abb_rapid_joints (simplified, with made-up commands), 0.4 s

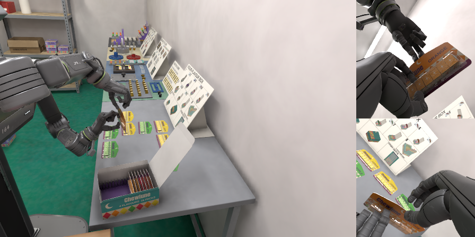R joints 117 12 -99 108 73 -66 77, 461 101 252, 7 3 -100, 89 45 7, 13, tips 13 26 105, 20 52 106, 5 52 105, -9 33 55, -18 33 50. L joints 1 15 -45 117 68 69 -95, 451 122 180, 90 44 0, 0 0 -100, 9, tips 14 -24 91, 15 -52 91, 5 -38 53, -8 -35 47, -18 -35 42. Torso joints 690. Base. Camera 672 -673 643, 1 87 -49, 100 2 6
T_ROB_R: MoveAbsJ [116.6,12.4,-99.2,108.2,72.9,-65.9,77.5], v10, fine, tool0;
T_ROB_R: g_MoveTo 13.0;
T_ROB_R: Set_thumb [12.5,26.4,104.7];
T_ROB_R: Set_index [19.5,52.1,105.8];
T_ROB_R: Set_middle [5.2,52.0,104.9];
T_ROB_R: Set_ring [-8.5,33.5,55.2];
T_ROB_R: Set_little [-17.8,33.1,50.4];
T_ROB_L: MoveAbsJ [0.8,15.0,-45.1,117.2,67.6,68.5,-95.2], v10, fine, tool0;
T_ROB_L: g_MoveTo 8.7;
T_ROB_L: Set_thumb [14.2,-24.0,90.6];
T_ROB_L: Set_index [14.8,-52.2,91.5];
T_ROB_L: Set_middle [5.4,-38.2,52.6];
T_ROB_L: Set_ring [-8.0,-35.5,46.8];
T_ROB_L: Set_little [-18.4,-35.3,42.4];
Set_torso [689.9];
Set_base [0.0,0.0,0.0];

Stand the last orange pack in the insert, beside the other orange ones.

T_ROB_R: MoveAbsJ [114.7,12.7,-100.4,109.3,70.2,-64.6,78.0], v50, fine, tool0;
T_ROB_R: g_MoveTo 5.5;
T_ROB_R: Set_thumb [12.6,31.4,104.7];
T_ROB_R: Set_index [19.5,46.6,105.8];
T_ROB_R: Set_middle [5.2,49.0,105.9];
T_ROB_R: Set_ring [-8.6,33.5,55.1];
T_ROB_R: Set_little [-17.6,33.2,49.9];
T_ROB_L: g_MoveTo 0.0;
T_ROB_L: Set_thumb [15.2,-31.3,87.8];
T_ROB_L: Set_index [16.2,-44.1,87.5];
T_ROB_L: Set_middle [5.5,-37.8,53.0];
T_ROB_L: Set_ring [-8.1,-35.2,47.0];
T_ROB_L: Set_little [-18.0,-34.9,42.8];
Set_base [0.1,0.0,0.0];
